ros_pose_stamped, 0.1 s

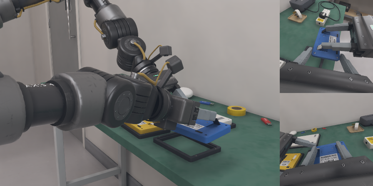R 675 274 123, 57 76 -32, 80 -60 0, 63. L 625 303 103, 64 -43 -64, -59 -80 -4, 90. Camera 685 -364 323, -21 95 -24, 98 22 0
right_pose: {position: {x: 0.6746, y: 0.2741, z: 0.1233}, orientation: {x: -0.726, y: -0.362, z: -0.522, w: 0.263}}
right_gripper: {position: 0.0632}
left_pose: {position: {x: 0.6251, y: 0.3031, z: 0.1029}, orientation: {x: 0.856, y: -0.292, z: 0.410, w: 0.114}}
left_gripper: {position: 0.0897}

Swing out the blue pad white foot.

right_pose: {position: {x: 0.6799, y: 0.2807, z: 0.1288}, orientation: {x: -0.741, y: -0.369, z: -0.501, w: 0.253}}
left_pose: {position: {x: 0.6244, y: 0.3022, z: 0.1030}, orientation: {x: 0.855, y: -0.294, z: 0.410, w: 0.116}}
left_gripper: {position: 0.0797}
